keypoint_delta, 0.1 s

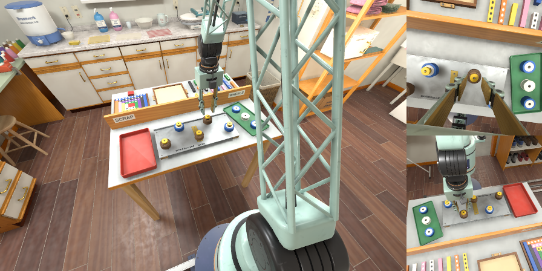R 27 588 701, 0 100 0, 94 0 34, 47. Camera 707, 0 76 65, 100 0 0

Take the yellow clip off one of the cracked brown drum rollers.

R499528500500500502500500502
